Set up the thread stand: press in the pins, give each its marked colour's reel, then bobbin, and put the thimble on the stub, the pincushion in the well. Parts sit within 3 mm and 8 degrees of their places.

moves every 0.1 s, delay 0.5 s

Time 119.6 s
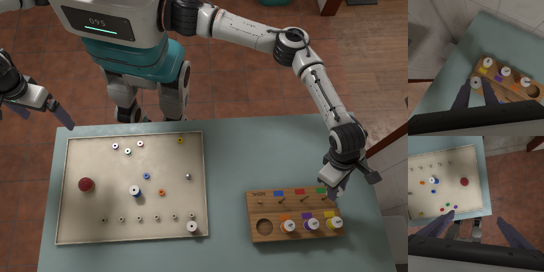C567 R390700344500600500403500525128e331650387 L596726297523594474425500434031e559672386

hold
hold
L501500501
hold
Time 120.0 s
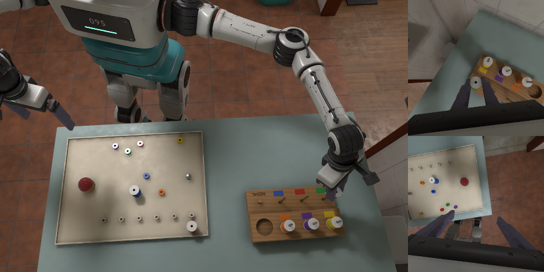C567 R390700343500600500403500525128e331650387 L596727297523594474425500434031e560672386

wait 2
L500510500
L500520500
L501526500
L500527500
L500524500
L500519500
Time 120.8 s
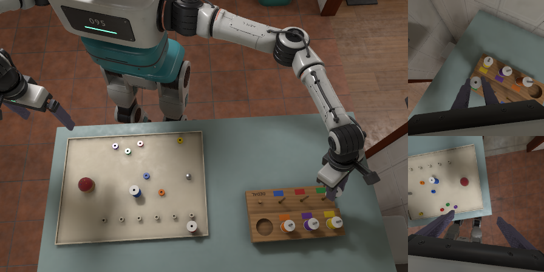C567 R390700344500600500403500525128e331650387 L597728297523594474425500434031e560672386

L500512500
L500505500501500499511
hold
L500500500500500500500
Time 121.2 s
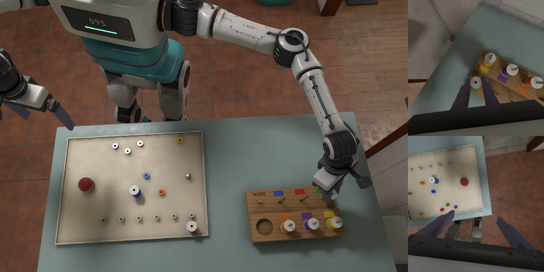C567 R390700343500600500403500525128e331650387 L597739297523594474425500434031e560674387

hold
L500500500
hold
hold
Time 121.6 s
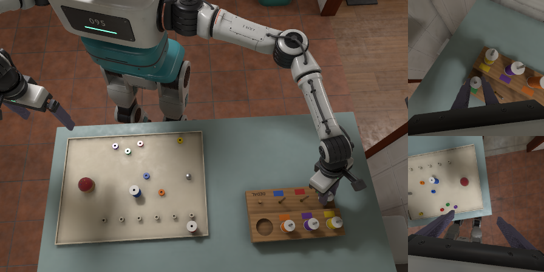C567 R390700344500600500403500525128e331650387 L597743297523594475425501434031e560674386

hold
L500489500
L500477500500500500504
L499467500
L495464499
L481471496
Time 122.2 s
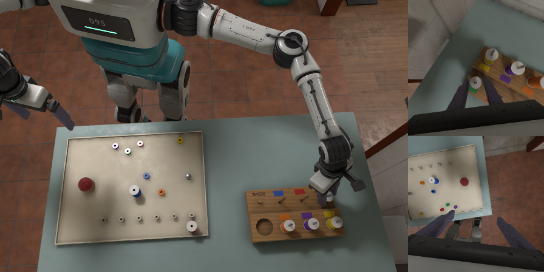C567 R390700344500600500403500525128e331650387 L597743297523594474425500434042e560674386

L465481492500501500500
L454491490500502500500
L448498489501502500500
L446503489501502500500e495495491
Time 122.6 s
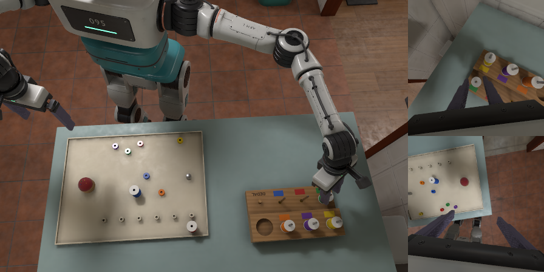C567 R390700344500600500403500525128e331650387 L596731297523594474425500434043e560673387

L446505489500502500500e494493489
L446506489500502501500e493493488
L446507489500502501500e491493485
L446508489500502501500
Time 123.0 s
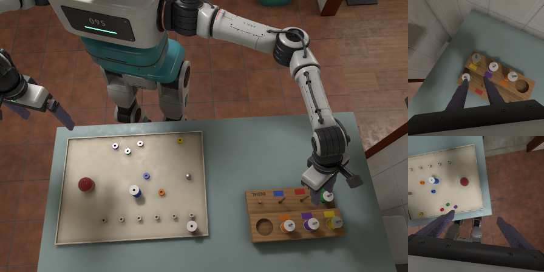C567 R390700344500600500403500525128e331650387 L577725293523594474424500435046e559672385

L446507489500502501500
L446506489500502501500
L446507489500502500500
L446507489500503500500
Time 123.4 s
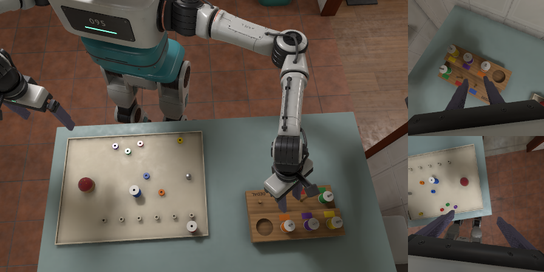C567 R390700344500600500403500525128e331650387 L556727289522594473422500437046e556669380

L446507488e475492474
L446508488500502501500
L447508489500502501500
L449510490500502501500
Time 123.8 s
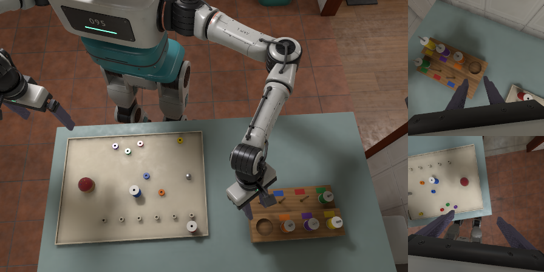C567 R390700344500600500403500525128e331650387 L533731284521594473420500439046e549666369

L454512490500502500500
L468513493
L483512497
L495507499
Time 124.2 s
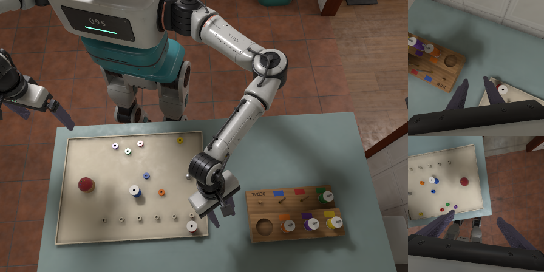C567 R390700344500600500403500525128e331650387 L506735279520594472418500442046e537664358

hold
L500500500
hold
L500501500e500496501
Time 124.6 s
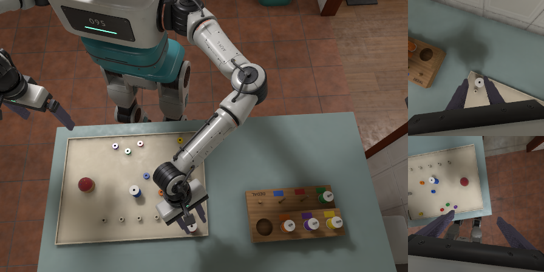C567 R390700343500600500403500525128e331650387 L492739276520594472417501444046e527666351

L500510500500501501500
L499518499
L500522500500501500500
L500519500
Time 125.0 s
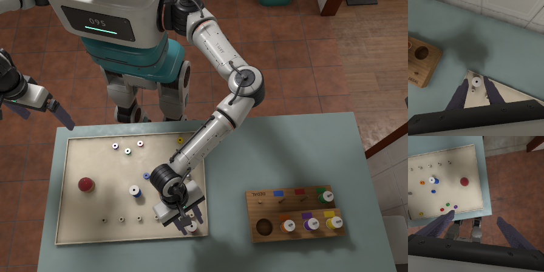C567 R390700344500600500403500525128e331650387 L491740276519594472417500444046e527666351

L500512500
hold
hold
L499500500500500500481
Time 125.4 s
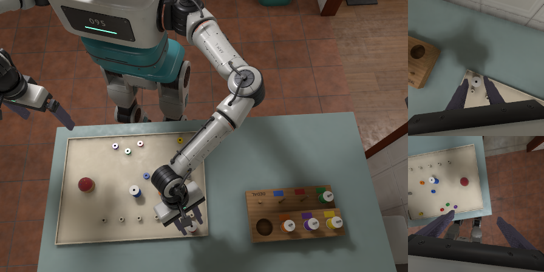C567 R390700344500600500403500525128e331650387 L491746276518594472417500445046e527668350

hold
L500500501
hold
hold
